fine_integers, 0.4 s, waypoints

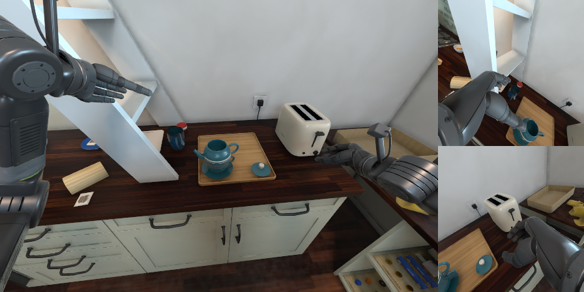R 450 -375 206, 63 48 -61, 61 -79 0, 32, tips 15 23 124, 21 71 126, 4 70 125, -13 71 121, -28 73 109. L 486 170 424, 59 -60 -54, -67 -74 8, 96, tips 15 12 123, 21 -106 124, 4 -106 125, -13 -107 122, -28 -104 102. Base. Head -4 38. Camera 70 -9 561, 79 -5 -61, -7 -100 0
45033,-37477,20580,-24509,-8404,-12025,3247,1511,2295,12429,2107,7056,12563,397,7028,12526,-1276,7101,12124,-2752,7280,10902,48574,17000,42426,23037,-8347,12036,9600,1503,1197,12309,2111,-10565,12424,396,-10618,12530,-1256,-10691,12154,-2816,-10436,10223,0,0,0,-704,6645

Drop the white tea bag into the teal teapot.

45688,-37320,20335,-24542,-8396,-11941,3278,1471,2354,12425,2103,7121,12516,400,7033,12522,-1275,7157,12177,-2759,7323,10878,49445,17212,42065,23036,-8315,11977,9600,1501,1194,12310,2112,-10562,12425,396,-10616,12531,-1257,-10691,12154,-2817,-10435,10224,-1530,-627,230,-707,6643
